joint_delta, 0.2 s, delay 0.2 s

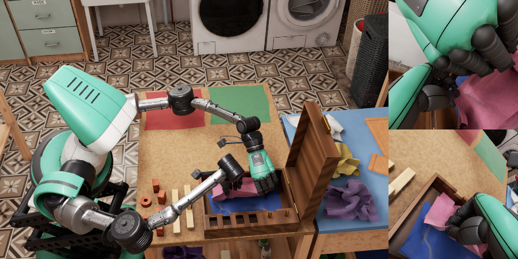R joints 128 26 -85 69 120 -87 -59, 625 -55 64, 11 -13 -99, -23 96 -15, 0, tips 15 41 125, 21 52 126, 3 49 125, -13 47 122, -28 49 109. L joints 122 17 -81 56 106 -59 -45, 743 -25 60, 31 -7 -95, -20 97 -14, 0, tips 21 -56 121, 21 -67 125, 5 -41 122, -13 -50 122, -28 -52 110. Torso joints 55. Base. Camera 710 -892 1171, -15 70 -70, 98 18 -4

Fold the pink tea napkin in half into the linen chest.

R493518492508481493488500t504534482i498478490m501492496r500500500l500500500 L479473507479495527488501t498477487i499516495m500503498r500500500 B500500500
